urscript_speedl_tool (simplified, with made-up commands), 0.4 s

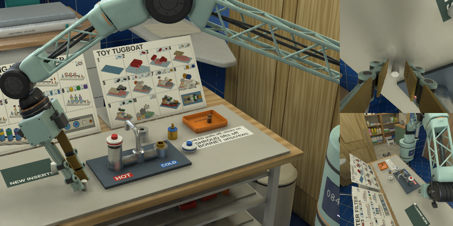R -264 836 1242, 43 90 -8, 18 0 98, 36. Camera 886, 0 44 90, 100 -1 0

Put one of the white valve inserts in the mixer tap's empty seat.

speedl(in_tool([-0.035, 0.001, -0.019, 0.02, 0.64, 0.00]), a=5)
rq_move(203)
